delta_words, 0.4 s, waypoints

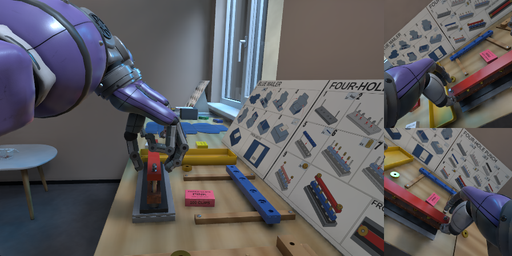R -61 141 403, 0 100 0, 99 0 16, 35, tips 15 22 124, 24 72 125, 6 72 125, -10 40 67. L -98 134 625, 0 100 0, -99 0 -16, 35, tips 15 -22 124, 23 -72 125, 6 -72 125, -10 -40 66. Base. Camera 247, 1 19 98, 100 -4 0

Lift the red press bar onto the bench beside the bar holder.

R down 12 tipaway 0 close 1t500501499i500501500m500500500r500500500 L down 18 tipaway 0t500500500i500500500m500500500r500500499 B500500500
